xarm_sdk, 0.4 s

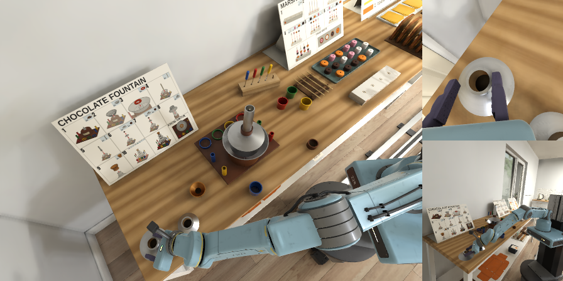R 885 110 813, 79 -24 -56, -29 -96 0, 52. Camera 659 190 1555, 4 -50 -87, -100 4 -7
arm.set_servo_cartesian([885.5, 110.3, 812.9, 179.7, -56.1, -16.7])
arm.set_gripper_position(612)

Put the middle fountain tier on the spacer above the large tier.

arm.set_servo_cartesian([886.1, 110.9, 811.1, 179.8, -56.2, -16.7])
arm.set_gripper_position(140)
